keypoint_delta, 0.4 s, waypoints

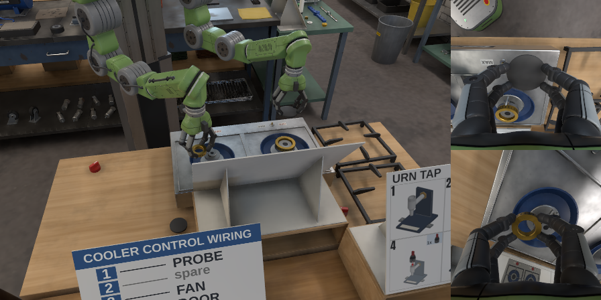R -95 724 821, -1 100 0, 77 1 64, 33, tips 19 -23 146, 18 26 146, -18 26 146, -18 -24 146. L 235 716 1043, 0 100 -1, 99 0 16, 49, tips 19 32 146, 18 -33 147, -18 -32 147, -18 35 146. Base. Camera 880, 0 66 75, 100 1 0

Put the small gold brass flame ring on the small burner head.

R543499516514501510491500491t499518493i503475491m503475491r503524491 L500500500486499498515499503t499484496i500526493m500525493r500474493
